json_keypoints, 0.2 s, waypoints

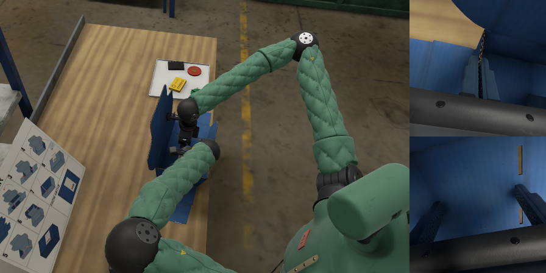R 647 -349 875, 0 0 -100, 16 -99 0, 100. L 655 -173 926, 62 8 -78, 14 -99 0, 2. Base. Camera 396 520 2019, 13 -63 -76, -95 -31 10
{"right": {"points": [646.7, -349.1, 994.9, 637.8, -289.8, 874.9, 656.4, -408.3, 874.9]}, "left": {"points": [580.8, -182.9, 1019.8, 656.7, -183.8, 926.2, 653.7, -162.1, 926.1]}, "base": [0.0, 0.0, 0.000]}

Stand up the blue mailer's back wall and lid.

{"right": {"points": [647.3, -349.4, 987.5, 638.8, -289.8, 867.6, 655.9, -408.6, 867.4]}, "left": {"points": [585.0, -182.5, 1004.0, 659.1, -182.5, 909.1, 656.3, -162.6, 909.1]}, "base": [0.1, 0.0, 0.000]}
